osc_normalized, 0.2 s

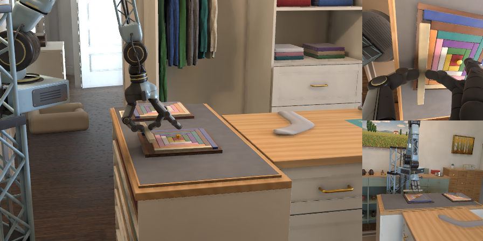R 361 -298 74, 10 -8 -99, 78 -61 13, 12, tips 0 -20 158, 30 106 171, 0 16 160, -30 110 169. Base. Camera -917 -1480 575, 75 60 -26, 63 -78 0

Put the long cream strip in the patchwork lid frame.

[-0.001, 0.040, 0.001, 0.001, 0.008, -0.062, 1.00, 0.000, 0.000, 0.000, 0.000, 0.000, 0.000, 0.000, 0.000, 0.000, 0.000, 0.000, 0.000, 0.000, 0.000, 0.000]
